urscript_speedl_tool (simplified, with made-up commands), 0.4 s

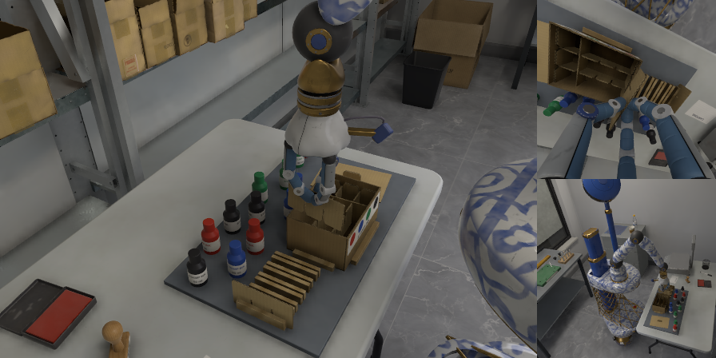R 60 439 565, -1 100 -1, -63 -1 -78, 0, tips 0 -9 146, 6 4 146, -5 4 146. Base. Camera 1147, -1 59 81, 100 3 0

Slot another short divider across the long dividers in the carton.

speedl(in_tool([-0.006, -0.141, 0.003, 0.00, -0.01, 0.24]), a=5)
rq_move(254)
set_thumb([0.000, 0.000, 0.000])
set_index([0.000, 0.000, 0.000])
set_middle([0.000, 0.000, 0.000])
set_base([0.000, 0.000, 0.000])
